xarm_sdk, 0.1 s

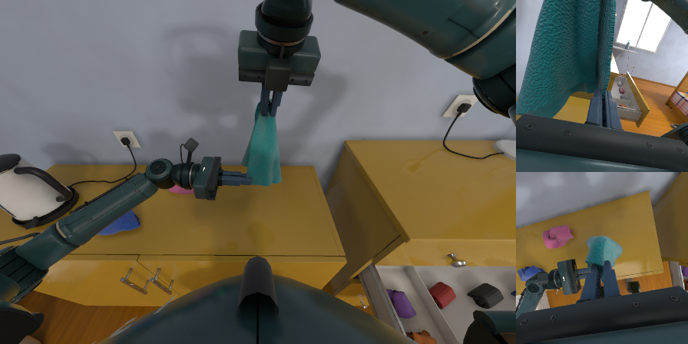R 446 -22 656, 37 7 -93, 1 -100 -7, 7. L 422 27 482, 0 -100 -9, -100 0 0, 3. Base. Head 0 43. Camera 112 0 797, 73 0 -68, 0 -100 0
right.set_servo_cartesian([446.2, -22.1, 656.0, -175.7, -21.7, -1.2])
right.set_gripper_position(52)
left.set_servo_cartesian([422.2, 27.4, 481.9, 178.5, -84.6, -88.3])
left.set_gripper_position(22)
base.move(0.0, 0.0, 0.0)
head.move(-0.1, 43.1)

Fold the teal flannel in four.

right.set_servo_cartesian([445.3, -28.1, 651.0, -177.1, -21.7, 2.5])
right.set_gripper_position(53)
left.set_servo_cartesian([422.6, 34.6, 486.9, 182.3, -79.9, -91.7])
left.set_gripper_position(3)
base.move(0.1, 0.1, 0.0)
head.move(0.0, 43.1)
